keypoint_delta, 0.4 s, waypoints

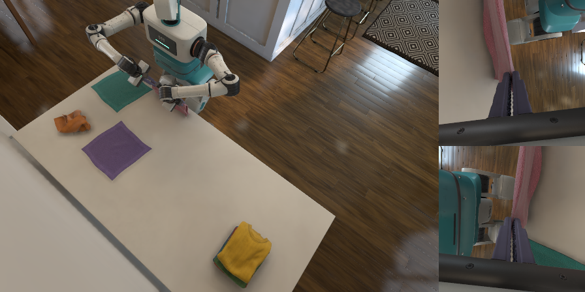R -271 1203 1038, 39 86 33, -54 50 -68, 4. L -105 1204 910, 22 86 46, 53 -50 68, 5. Base. Camera 2128, 8 88 47, 100 -9 0

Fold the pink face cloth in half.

R483511480503497504509494511 L482510481505499500510495507 B500500500
